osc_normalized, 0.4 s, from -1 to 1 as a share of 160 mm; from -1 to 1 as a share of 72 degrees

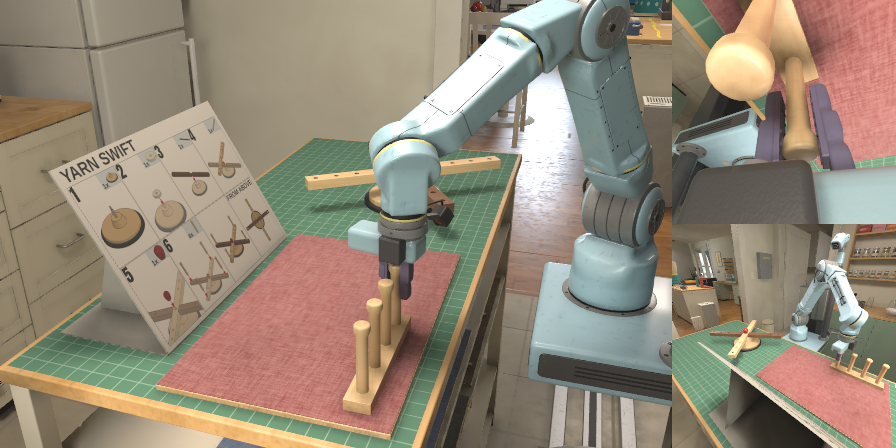R 359 401 84, 0 0 -100, 98 -20 0, 19. Base. Camera 152 1213 551, 32 -86 -40, -94 -34 -2

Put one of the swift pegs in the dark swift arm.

[0.003, -0.003, 0.146, 0.000, 0.000, 0.000, 0.99, 0.000, 0.000, 0.000]
